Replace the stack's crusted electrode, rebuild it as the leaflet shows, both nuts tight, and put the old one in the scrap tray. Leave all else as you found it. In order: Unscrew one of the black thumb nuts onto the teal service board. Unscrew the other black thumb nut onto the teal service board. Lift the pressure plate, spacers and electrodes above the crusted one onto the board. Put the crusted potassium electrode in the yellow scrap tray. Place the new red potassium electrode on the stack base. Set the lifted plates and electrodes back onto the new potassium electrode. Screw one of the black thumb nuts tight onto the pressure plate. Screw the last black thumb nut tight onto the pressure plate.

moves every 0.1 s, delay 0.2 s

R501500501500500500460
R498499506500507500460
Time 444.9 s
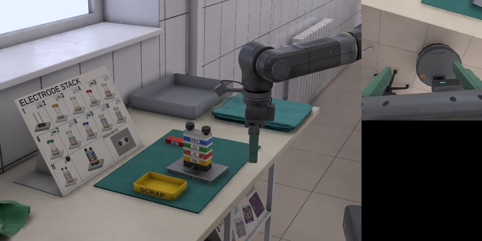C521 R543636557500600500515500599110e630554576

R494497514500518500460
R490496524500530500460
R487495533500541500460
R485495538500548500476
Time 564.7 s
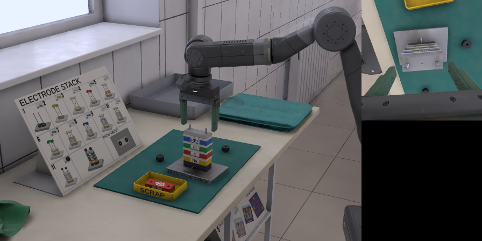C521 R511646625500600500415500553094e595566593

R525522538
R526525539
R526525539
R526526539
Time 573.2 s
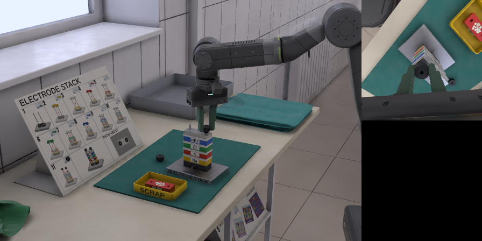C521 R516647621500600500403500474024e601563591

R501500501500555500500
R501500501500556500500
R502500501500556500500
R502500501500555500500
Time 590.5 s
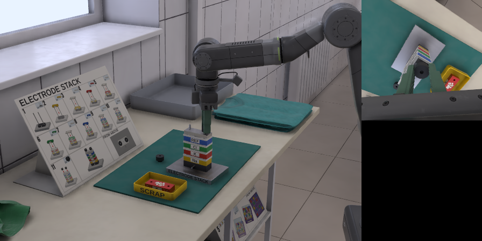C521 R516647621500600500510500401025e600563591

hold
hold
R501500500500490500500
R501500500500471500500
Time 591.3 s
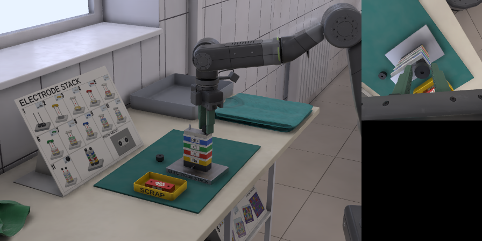C521 R516647621500600500556500417034e600563591

R501499500500443500500
R501499500500443500500
R501500500500443500500
R501499500500444500500
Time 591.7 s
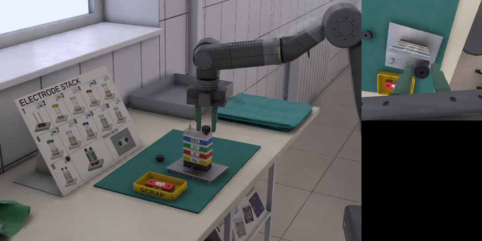C521 R516647621500600500599500489034e600563591

R501499500500444500500
R501499500500443500500
R501500499500443500500
R501500499500443500500
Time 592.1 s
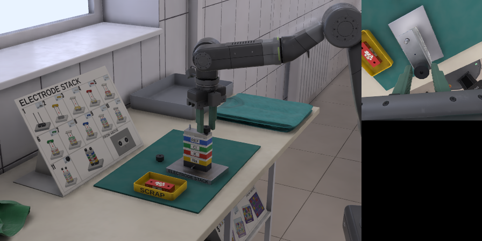C521 R516647621500600500573500569034e600563591

R501499500500443500500
R501499500500443500500
R501499500500444501500
R501499500500444501500
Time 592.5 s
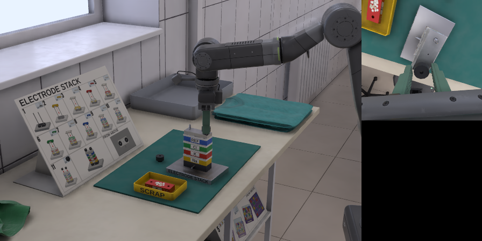C521 R516647621500600500494500600034e600563591

R501499500501443500500
R501500500501443500500
R501500499500443500500
R501499499500443500500
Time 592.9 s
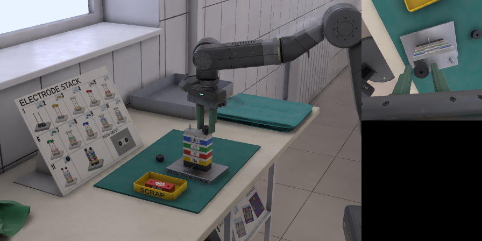C521 R516647621500600500420500560034e600563591

R501499500500443500500
R501499500500443500500
R501499500500446500500
R501499500500451501500
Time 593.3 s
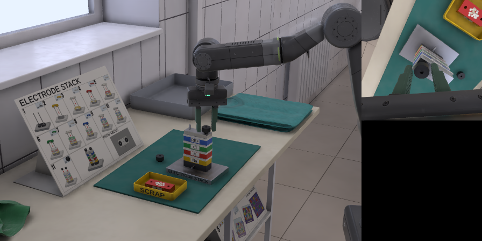C521 R516647621500600500403500477034e600563591

R501499500500464501500
R501499500500483500500
hold
R501500499
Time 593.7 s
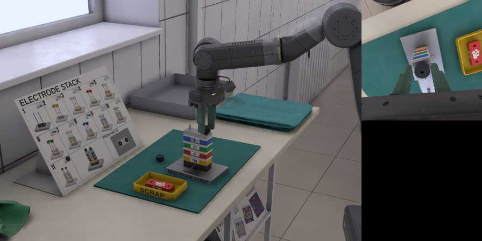C521 R516647621500600500435500424034e600563591

hold
R501499500500500500494
hold
hold
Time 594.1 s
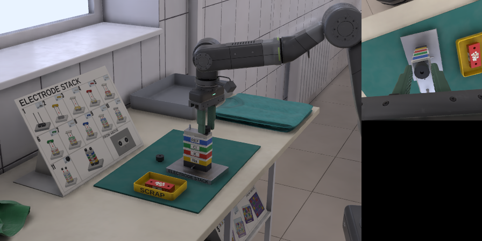C521 R516647621500600500436500423034e600563591

hold
hold
hold
R501499499500500500494
hold
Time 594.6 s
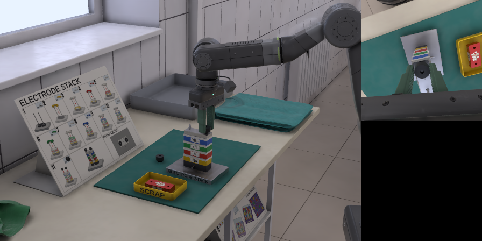C521 R516647621500600500436500423028e600563591

R502499500500500500494
hold
R501499500500504500500
R501499500500509500500
R501499500500520500500
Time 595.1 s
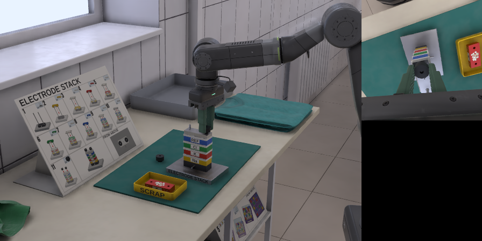C521 R516647621500600500436500423025e600563591

R501499500500533500500
R501499500500544500500
R501499500500551500500
R501499500500555500500
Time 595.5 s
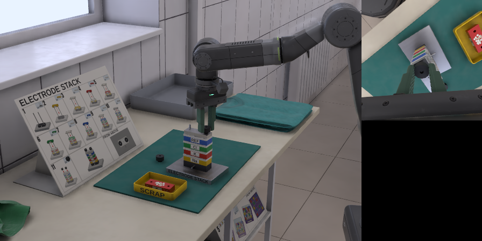C521 R516647621500600500415500447025e600563591

R501499500500556500500
R501499500500556500500
R501499500500556500500
R501499500500556500500
